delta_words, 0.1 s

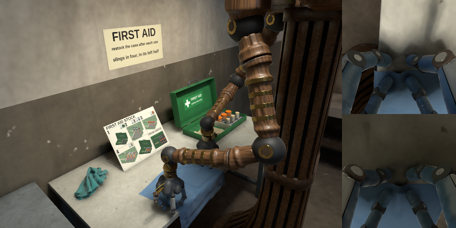R 185 859 1199, 4 100 6, 19 5 -98, 41, tips 0 -30 179, 31 0 179, 1 31 178, -30 -1 178. L -45 859 862, -4 100 -5, -98 -5 -19, 40, tips 0 30 179, 31 0 179, 1 -30 178, -31 1 178. Base. Camera 1678, -2 40 92, 100 5 0

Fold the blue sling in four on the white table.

R down 2 near 1 tipaway 0 close 7t500505500i495500500m499497501r503501501 L right 2 down 2 away 1 tipaway 0 close 8t500495500i495500500m499504501r504499501 B500500500
